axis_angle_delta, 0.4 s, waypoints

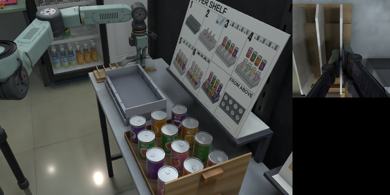R 761 272 50, 0 -1 -100, 0 -100 1, 2. Base. Camera 385 -776 655, 29 75 -59, 93 -37 -1

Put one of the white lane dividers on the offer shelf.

position: -0.5 -1.4 5.3; rotation: 0.99 -0.08 -0.13 0.2; gripper: 0.0
base: 0.0 0.0 0.0
